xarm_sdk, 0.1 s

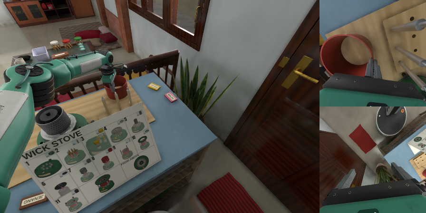R 390 -427 543, 0 0 -100, 0 100 0, 110. L 806 279 106, 0 1 -100, -100 2 0, 1. Base. Head 0 47. Camera 136 -1 677, 68 0 -73, 0 -100 0
right.set_servo_cartesian([390.5, -427.0, 542.6, 179.9, -0.2, -180.0])
right.set_gripper_position(850)
left.set_servo_cartesian([806.0, 279.4, 106.0, -179.8, 0.4, -90.9])
left.set_gripper_position(8)
base.move(0.0, 0.0, 0.0)
head.move(0.0, 46.9)

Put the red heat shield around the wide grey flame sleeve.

right.set_servo_cartesian([389.9, -427.1, 542.8, 180.0, -0.1, -180.0])
left.set_servo_cartesian([798.6, 285.5, 144.9, -179.4, 0.4, -94.9])
left.set_gripper_position(4)
head.move(-0.1, 46.9)
